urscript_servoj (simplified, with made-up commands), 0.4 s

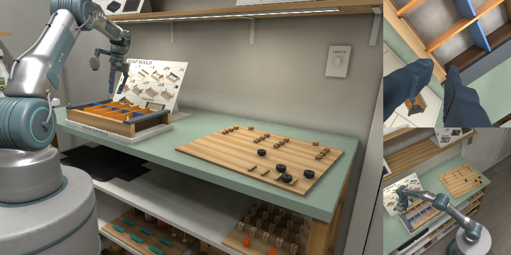R joints -13 43 64 13 76 -15, 669 205 130, -9 20 -98, -42 88 21, 21. Torso joints 104. Base. Camera -398 -600 359, 89 34 -30, 35 -93 1
servoj([-0.2325, 0.7434, 1.1115, 0.2190, 1.3277, -0.2699])
rq_move(196)
set_torso([0.104])
set_base([0.000, 0.000, 0.0000])

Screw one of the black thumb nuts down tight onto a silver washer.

servoj([-0.0866, 0.5850, 1.3897, 0.1830, 1.2124, -0.3213])
rq_move(188)
set_base([0.000, 0.000, 0.0004])
